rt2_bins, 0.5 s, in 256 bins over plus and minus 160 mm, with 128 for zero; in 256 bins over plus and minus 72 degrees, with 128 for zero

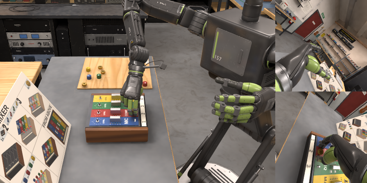R 432 -145 91, -2 1 -100, 77 64 -1, 32, tips 15 23 124, 23 70 125, 7 71 125, -10 40 66, -21 39 60. L 469 255 419, 63 -77 9, -76 -64 -13, 96, tips 15 12 123, 21 -106 124, 4 -106 125, -13 -107 122, -28 -104 102. Base. Camera 951 599 782, -48 -68 -55, -82 57 2

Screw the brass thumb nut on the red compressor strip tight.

0 129 128 128 127 128 161 170 128 128 128 128 128 128 128 128 128 128 128 128 128 128 128 128 129 128 128 128 128 0 128 128 128 128 128 128 128 128 128 128 128 128 128 128 128 128 128 128
